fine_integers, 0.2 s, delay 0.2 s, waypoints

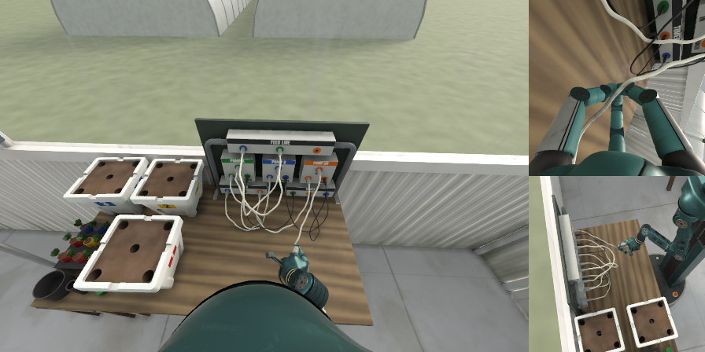R 355 -161 833, 71 -36 -60, 5 -83 56, 0, tips 0 -8 151, 5 3 153, -6 3 153. Base. Camera 109 -8 1555, 67 -7 -74, -10 -100 0
35497,-16150,83346,23959,3637,9823,0,0,-751,15092,489,282,15267,-601,347,15342,0,0,0

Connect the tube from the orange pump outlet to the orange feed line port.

34971,-15399,81008,24186,3749,9431,1265,0,527,14303,-1667,-979,13633,1687,-1031,13616,-15,0,-13
